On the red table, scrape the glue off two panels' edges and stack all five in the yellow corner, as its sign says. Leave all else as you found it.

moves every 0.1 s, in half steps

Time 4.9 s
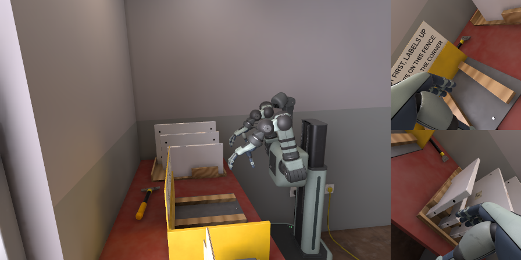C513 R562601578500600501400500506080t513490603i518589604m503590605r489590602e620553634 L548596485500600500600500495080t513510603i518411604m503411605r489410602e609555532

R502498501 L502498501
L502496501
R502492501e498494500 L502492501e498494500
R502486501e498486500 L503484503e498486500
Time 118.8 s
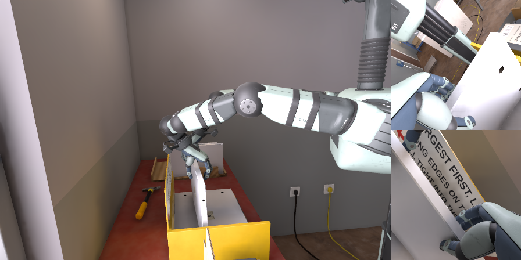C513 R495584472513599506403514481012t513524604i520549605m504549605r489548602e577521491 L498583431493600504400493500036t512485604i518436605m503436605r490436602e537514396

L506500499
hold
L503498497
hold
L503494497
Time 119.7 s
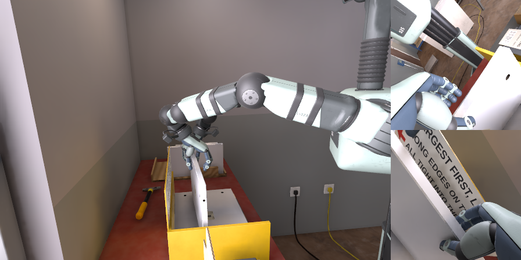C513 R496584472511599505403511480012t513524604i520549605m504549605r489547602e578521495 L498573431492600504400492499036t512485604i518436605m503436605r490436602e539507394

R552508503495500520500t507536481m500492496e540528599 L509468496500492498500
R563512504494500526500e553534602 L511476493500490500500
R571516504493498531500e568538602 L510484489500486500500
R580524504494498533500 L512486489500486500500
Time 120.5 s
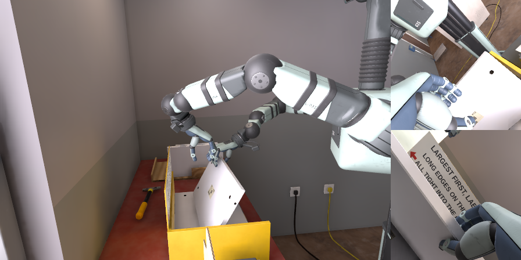C513 R524591474462593496410462479012t514524604i519549605m503548605r489547602e609538535 L503564427493600503402494479036t512485604i518436605m503436605r490436602e541498385

R565558502491498531500 L507488488500484500500
R563562504494498533500e572594508 L507486486500484498500
R564572506494498533500e564596494 L511484485500482498500
R562586507494498534500t502523492i498487495m500496499r501498500 L513482486500482500500
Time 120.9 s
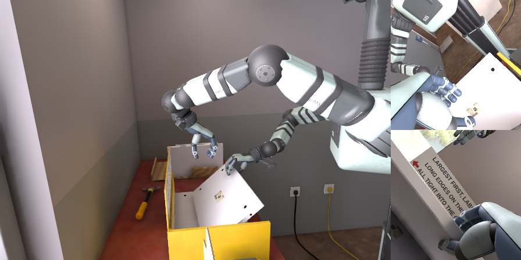C513 R537603475441580490423440480013t515524604i519549605m503549605r489547602e626557538 L504561425493600502406494466036t512485604i518436605m503436605r490436602e543493381

R555598506496498534500t500504499i500498499m500499499r500499500 L513480486500480500500
R549600504499500529500t499500500i501500500m500499500r500500499 L511484487502480500500
R537586501499500521500t499500500i501499500m500499500r500500499 L507488488502486500500
R524568498500500515500i500499500m500500499r500500499 L504492491500492498500
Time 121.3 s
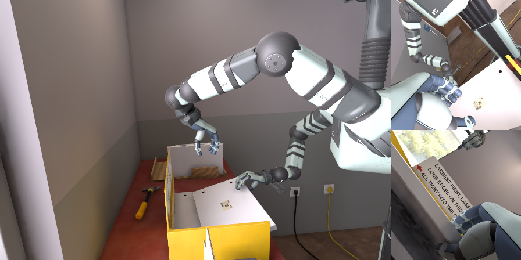C513 R547622477423563487440423481023t516516605i519553606m503551605r489548602e631575530 L506558423493600502411495454036t512485604i518436605m503436605r490436602e545489375

R516556498501500512500t499505499i500499499m500500499r500501500 L503494495
R514542498500500508500t499504499i500502499m501503499r500504500
R516526498t498503499i499506499m501507500r500512500
R522510498500500500500t497504499i499508499m501509500r500512500e516508496
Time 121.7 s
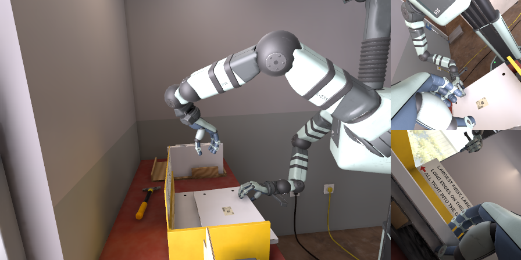C513 R550632477419557487446418481029t515514605i519555605m503555605r489553602e632582523 L506557423494600501412496453036t512485604i518436605m503436605r490436602e546488375

R535502501t497506499i499506500m500506500r500508500e524502506
R547500505m500503500
R551500506i499500501
R545502505t500500501
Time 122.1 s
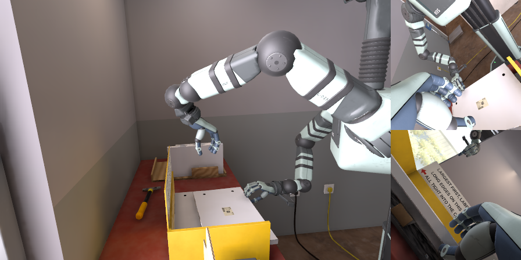C513 R558632477419557487446418481029t512519604i518561605m503561605r489561602e637582525 L506557422494600501412495453036t512485604i518436605m503436605r490436602e546488374

R525500502
hold
hold
hold
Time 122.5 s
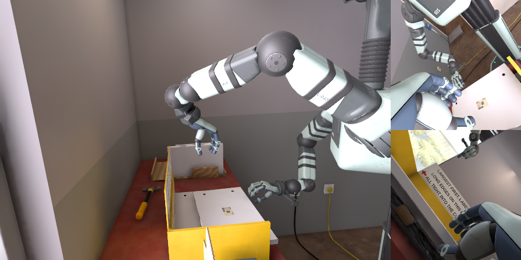C513 R561632478419557487445418481030t512518605i517561606m503561605r489561602e639582526 L506557422494600501412496453036t512485604i518436605m503436605r490436602e545489375

R502500500
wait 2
L502498500
hold
L502500500
hold
R502498493501502498500t501504500i500496500m500498501r500498500
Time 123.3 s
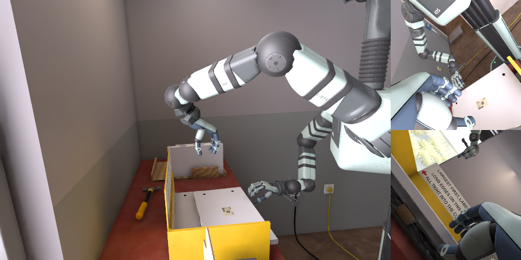C513 R561632478419557487445418481030t512518605i517561606m503561605r489561602e639582526 L506557423494600501412496453036t512485604i518436605m503436605r490436602e545489375

R505496478501504487500t501506500i500493500m500496501r500495500
R507496463500506475500t500506499m500495500
R508494452500508469500t500506500i500493500m500494500r500495500
R509494448501508465500i500493500m500494500r500495500
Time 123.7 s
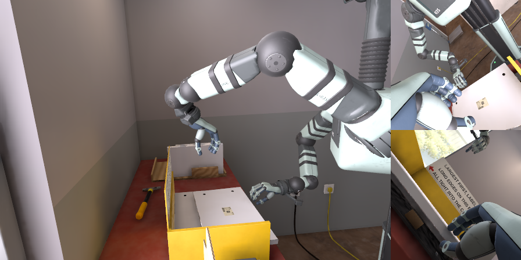C513 R563632471429569491433428483017t512525604i517553606m504556605r489556602e638581526 L506557423494600501412495453036t512485604i518436605m503436605r490436602e545489375

R509494446501508463500t500504500i500493500m500495500r500495500
R507494447501508465500t500505500i500493500m500494500r500495500
R507494447501508465500t500505500i500493500m500494500r500495500
R504496450501508465500t500505500i500494499m500494500r500495500e475520473
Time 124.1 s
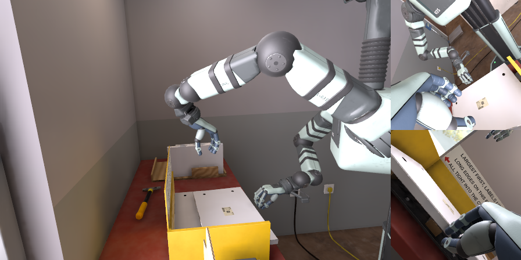C513 R565632460450586495415450487004t513530605i517546606m504549606r489550602e633583523 L506557423494600501412495453036t512485604i518436605m503436605r490436602e545489375

R494498452500506467500t500505500m500494500r500495500e468518471
R476498461499504473500t500506500m500495500r500495500e455504476
R446498475501502481500t501509497i500496498m500497498r500495500e446486489
R424500486501500487500t501513495i500494497m500497498e448478499
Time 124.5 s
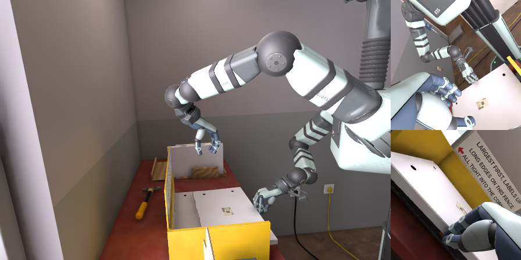C513 R560632451468595497406468490000t512534605i518542605m504539603r489543602e624584519 L506557423494600501412495453036t512485604i518436605m503436605r490436602e545489375

R414502493500500492500t500505498i500499499m500503501e454480497
R418502494500502492500t501505499i500499500e465488490
R431504495500500494500e473498484
R443506496501500496500t501506498e479504481
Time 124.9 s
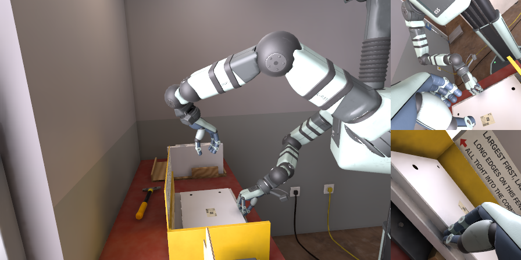C513 R543631450473596498404473490000t512534605i518541605m504538602r489542602e616581516 L506557423494600501412496453036t512485604i518436605m503436605r490436602e545489375

R454508497 L504498499
R465508499
R480508501t500506498
R500506506t500506498r500502501
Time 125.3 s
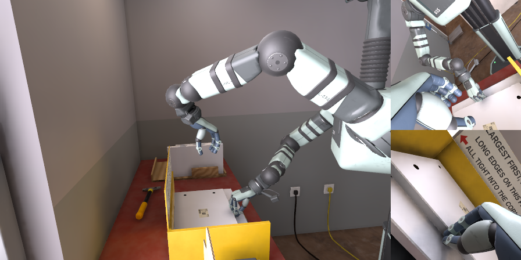C513 R536632449474596499404474490000t513533605i518540605m504536601r490540601e613582514 L507557423494600501412495453036t512485604i518436605m503436605r490436602e545489375

R524502514
R539498533
R531494564e548482550
R515494589e551474553
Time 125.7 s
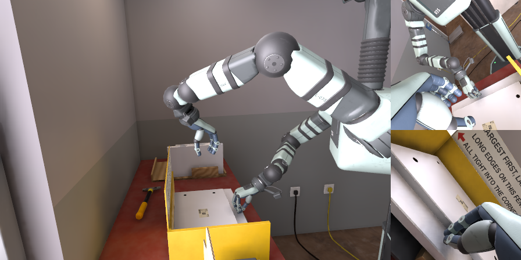C513 R541631456474597498404474490000t512535604i518542605m504541604r490542602e619579521 L505558422494600501412496453036t512485604i518436605m503436605r490436602e545489375

R503498602i500498499e544466553
R496500604e537460548
R490500606e533460541
R488498606e529462534
